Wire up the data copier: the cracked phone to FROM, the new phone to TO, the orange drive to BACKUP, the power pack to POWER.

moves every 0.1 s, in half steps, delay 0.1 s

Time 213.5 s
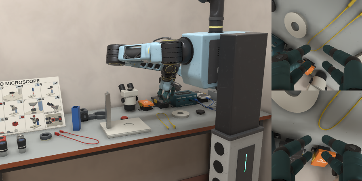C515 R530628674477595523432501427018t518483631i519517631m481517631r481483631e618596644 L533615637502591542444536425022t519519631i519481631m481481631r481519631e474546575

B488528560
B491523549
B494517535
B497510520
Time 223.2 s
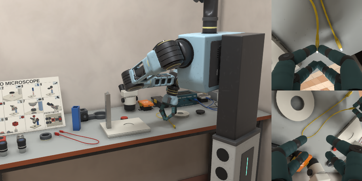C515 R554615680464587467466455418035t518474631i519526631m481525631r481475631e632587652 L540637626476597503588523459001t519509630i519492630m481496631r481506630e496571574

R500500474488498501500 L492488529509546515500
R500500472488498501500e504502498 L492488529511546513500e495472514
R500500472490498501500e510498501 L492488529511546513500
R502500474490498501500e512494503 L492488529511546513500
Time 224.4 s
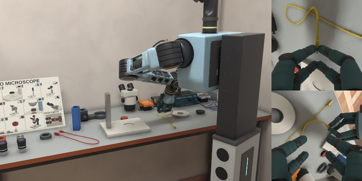C515 R554616668463578450469439427035t518474631i519526631m481525631r481475631e634588650 L535632642475587542533548419001t519509630i519492630m481496631r481506630e490560575

R496508476490498501500 L488490529518546503500e471478484
R496510478490498501500 L488488529518546503500e471476484
R494512477490498501500 L488488529518546501500
R494514479488498503500 L488488529516546501500
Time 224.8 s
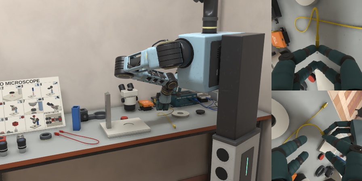C515 R553617665463575445470435430035t518474631i519526631m481525631r481475631e634590649 L534630647486582555511556418001t519509630i519492630m481496631r481506630e485557572

R492516479490498503500 L488490529516546499500
R491516481490498501500 L488490529516546499500
R490518479 L487490531518546497500
R490520479 L487488531518546495500
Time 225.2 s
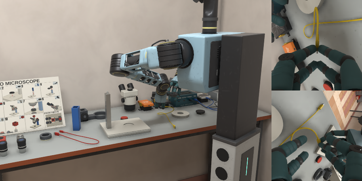C515 R552620661463571440472430435035t518474631i519526631m481525631r481475631e632591648 L532628653504576565488564425001t519509630i519492630m481496631r481506630e481554569

R490520479 L488490527516540495500
R491516483 L490490521512534497500
R493510487 L493494513508522499500
R497504492 L496496506504512498500
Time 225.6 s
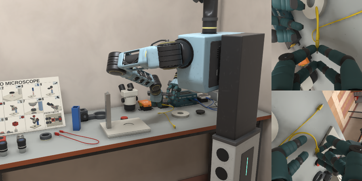C515 R550623659463570439472429435035t518474631i519526631m481525631r481475631e632592646 L531627658518571568475570433001t519509630i519492630m481496631r481506630e479552567

L500498502
L500498498
hold
hold
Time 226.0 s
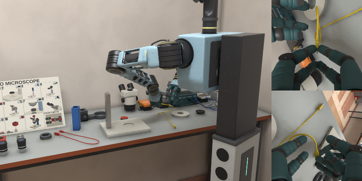C515 R550623658463570439472429435035t518474631i519526631m481525631r481475631e632592646 L530627658520570568474571435001t519509630i519492630m481496631r481506630e479551567

R495508492498498502500t500505500i500495500m500495500r500505500
R489516487498496504500
R481524482496496506500t500505500i500495500m500495500r500505500
R479524482498496504500t500505500i500495500m500495500r500505500
R481520482t500505500i500495500m500495500r500505500
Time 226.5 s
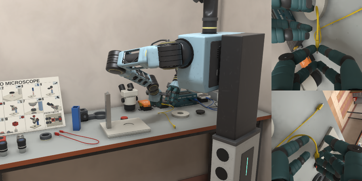C515 R548626657463569437475428436025t518480631i519521631m481520631r481480631e630593645 L530627658520570568474571435001t519509630i519492630m481496631r481506630e479551567

R485514487t500505500i500495500m500495500r500505500
R491508491t500505500i500495500m500495500r500505500
Rt500505500i500495500m500495500r500505500
Rt500505500i500495500m500495500r500505500
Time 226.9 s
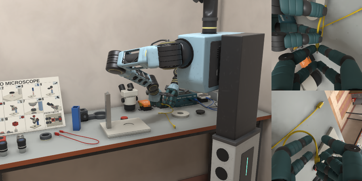C515 R546629655463568437476427436011t518487631i519514631m481514631r481486631e628594645 L530627658520570568474571435001t519509630i519492630m481496631r481506630e479551567

Rt500505500i500495500m500495500r500505500
Rt500505500i500495500m500495500r500505500
Rt500505500i500495500m500495500r500505500
Rt500505500i500495500m500499500r500503500
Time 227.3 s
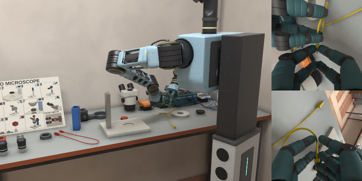C515 R546629655463568437476427436001t518492631i519509631m481510631r481490631e628594645 L530627658520570568474571435001t519509630i519492630m481496631r481506630e479551567

Rt500505500i500495500r500500499
Rt500506499i500494499m500500499r500500499
Rt500506499i500492499
Rt500504498i500495498m500497499r500502499
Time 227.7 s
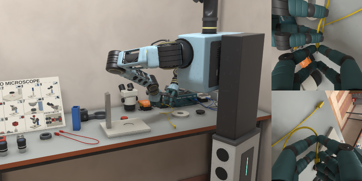C515 R546629655463568437476427436000t518494632i519508633m481510631r481490631e628594645 L530627658520570568474571435001t519509630i519492630m481496631r481506630e479551567

Rt500507496i500490495m500491497r500508497
Rt500508496i500489495
hold
Rm500492497
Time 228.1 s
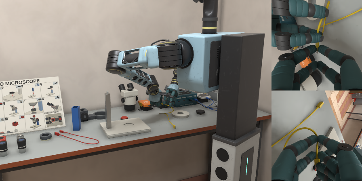C515 R546629655463568437476427436000t519494632i519508632m481509631r481491631e628594645 L530627658520570568474571435001t519509630i519492630m481496631r481506630e479551567

Lt500493497i500512495m500512494r500489495
Lt501500500i500499500m500499500r500499500
Lt500502500i500498500m500498500r500502500
Lt500504500i500496500m500496500r500504500
Lt500509500i500492500m500489500r500509500
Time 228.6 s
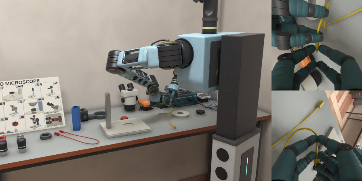C515 R546629655463568437476427436000t519494632i519508632m481509631r481491631e628594645 L530627658520570568474571435008t519513630i519489631m481492631r481509631e479551567

Li500492500m500489500r500509500
Lt500504501i500495500
hold
L496494494i500499500
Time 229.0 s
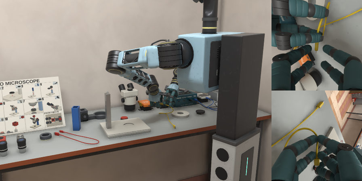C515 R546629655463568437476427436000t519494632i519508633m481509631r481491631e628594645 L530627658520570568474571435020t519519631i519483631m481483631r481517631e479551567

L491484485e491480493
L486472471498500502500
L482460452494498505500
L487458437487496511500
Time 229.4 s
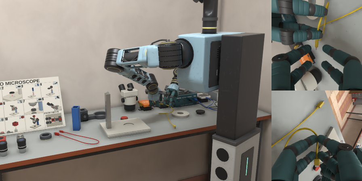C515 R546629655463568437476427436000t519494632i519508633m481509631r481491631e628594645 L528622654519572567473569433020t519518631i519482631m481482631r481518631e477547565

L496464427481494516500
R502498502502504500500 L504474424474492522500
R505500510508508497500 L508480422470492526500
R510502523515516493500 L512482423468492527500e518434524
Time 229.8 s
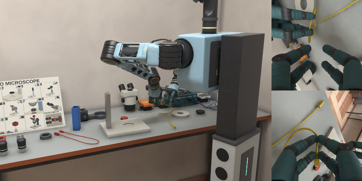C515 R546629656462569438474428435000t519494632i519508633m481509631r481491631e629594644 L528618643509580559469559425020t519518631i519482631m481482631r481518631e475538564

R515504533523524490500 L512482423468492527500
R517504539527530486500 L512484429472494526500
R519504544529532484500 L509486441476496522500
R516504545528534482500 L507490458483496517500
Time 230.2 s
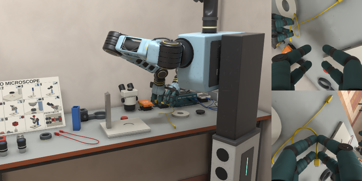C515 R548630662459579454460440431000t519494632i519508633m481509631r481491631e634593644 L530616632495589546465541416020t519518631i519482631m481482631r481518631e478529567

R517506543528534482500 L504494476
R517506543526534480500 L501498488
R517506543526532478500 L500498494498500502500
R517506543524532476500
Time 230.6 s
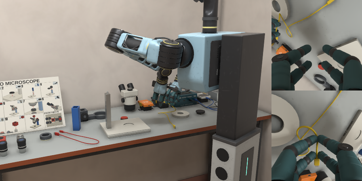C515 R551631670462589474441455433000t519495632i519508633m481509631r481491631e637591645 L530615629491591542464536414020t519518631i519482631m481482631r481518631e480528569

R515506543524532476500
R514506545522534476500 L500500498
R514506545522534474500
R514506545520534474500
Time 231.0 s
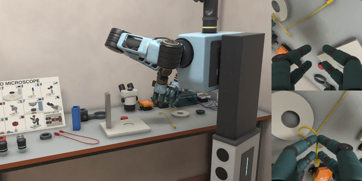C515 R554633679474596494422475442000t519495632i519508633m481509631r481491631e636590647 L530615629491591541464536414020t519518631i519482631m481482631r481518631e480528569

R515508543518532471500
R511514541518532471500
R505524535516532471500
R500534528514528475500
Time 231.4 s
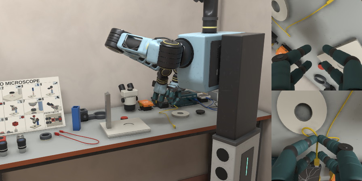C515 R556635686487599505412491454000t519495632i519508633m481509631r481491631e631589649 L530615629491591541464536414020t519518631i519482631m481482631r481518631e480528569

R498540522509520483500
R497536514t500508496i500488494m500491496r500509496
Rt500507497i500489495m500492497r500508497
hold
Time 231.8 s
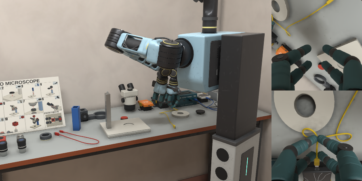C515 R556641689496599510408500462000t519495632i519508632m481509631r481491631e627590649 L530615629491591541464536414020t519518631i519482631m481482631r481518631e480528569

R500502498
hold
hold
hold
R496498504496500498500
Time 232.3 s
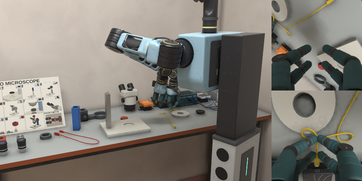C515 R556642689496599510408500462000t519495632i519508632m481509631r481491631e627590649 L530615629491591541464536414020t519518631i519482631m481482631r481518631e480528569

R493498509495498494500
R491498515493498493500
R491498515495498494500
R495498512
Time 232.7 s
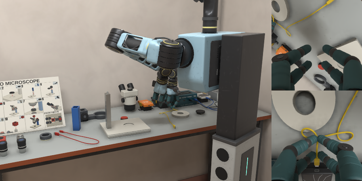C515 R555642691499600507408501461000t519495632i519508632m481509631r481491631e622589651 L530615629491591541464536414020t519518631i519482631m481482631r481518631e480528569

R498498504
hold
hold
R500498502500500500500
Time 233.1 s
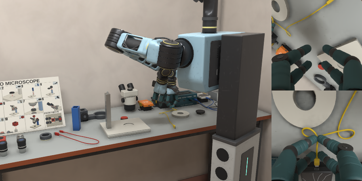C515 R554642692499600506408502461000t519495632i519508632m481509631r481491631e621589651 L530615629491591541464536414020t519518631i519482631m481482631r481518631e480528569

R498496504
R497496508498500498500
R495496508
R497500508
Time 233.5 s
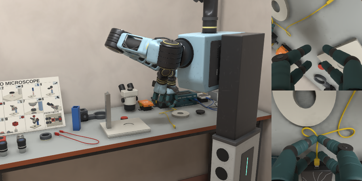C515 R554642694500600505408502461000t519495632i519508632m481509631r481491631e620588652 L530615629491591541464536414020t519518631i519482631m481482631r481518631e480528569

R497500508
R497500508
R495498510
R493498511t500508496i500488494m500491496r500509496
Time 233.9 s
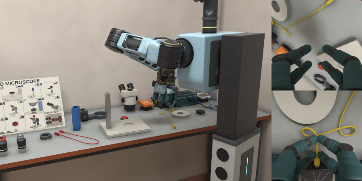C515 R554642695501600505408502461000t519495632i519508632m481509631r481491631e619588653 L530615628491591541464536414020t519518631i519482631m481482631r481518631e480528569

R493498515t500509496i500486494m500489496r500510496
R493498517t500510496i500485493m500488495r500512495
R492498519t500511495i500483492m500487494r500513494
Rt500512494i500482491m500485493r500515493
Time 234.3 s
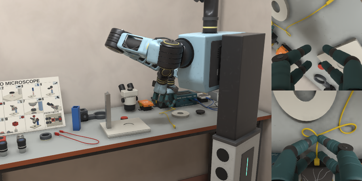C515 R553642696501600504408502461000t519495632i519508632m481508631r481491631e617587653 L530615628491591541464536414020t519518631i519482631m481482631r481518631e480528569

Ri500481491
hold
hold
hold
R497500508
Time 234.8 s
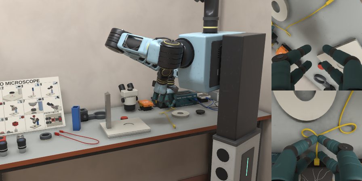C515 R553642696501600504408503461000t519495632i519508632m481508631r481492631e616587653 L530615628491590542464536414020t519518631i519482631m481482631r481518631e480528569

R500500502
R500500498
R502500496
hold
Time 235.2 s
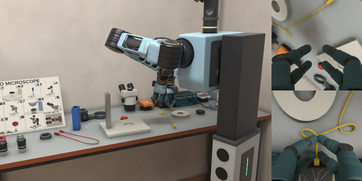C515 R553642696501600505408502461000t519495632i519508632m481508631r481492631e617587653 L530615629491591541464536414020t519518631i519482631m481482631r481518631e480528569

hold
R500498498r500515493
hold
R500498498
Rt500509496i500485493m500489495r500511495
Rt500507497i500489495m500493497r500507497
hold
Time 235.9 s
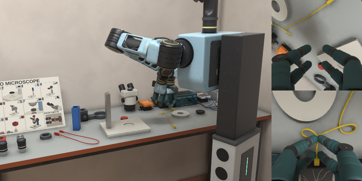C515 R553642696500600505408502461000t519495632i519508632m481508631r481491631e618588653 L530615629491591541464536414020t519518631i519482631m481482631r481518631e480528569

hold
R500498496
R502498494
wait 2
Ri500487494m500491496r500509496
Rt500509496i500486494m500490495r500510496
Rt500510496i500485493m500488495r500512495
Rt500511495i500483492m500487494r500513494
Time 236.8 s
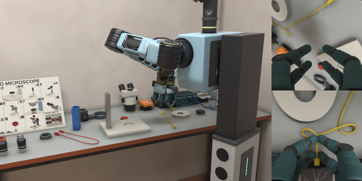C515 R553642696500600505408502461000t519495632i519508632m481508631r481492631e618588653 L530615629491591541464536414020t519518631i519482631m481482631r481518631e480528569

Rt500512494i500482491m500485493r500514493
Ri500481491r500515493
hold
hold
R500498496
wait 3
Rt500511494i500482491m500486493r500514493 L504502496498490500500t500509500i500491500m500491500r500510500
R500496496t500503497i500491495m500493496r500506497 L508504495496480500500t500513500i500487500m500486500r500514500
R500488494t500493499i500503498m500504499r500496499 L515508493494468498500i500488500
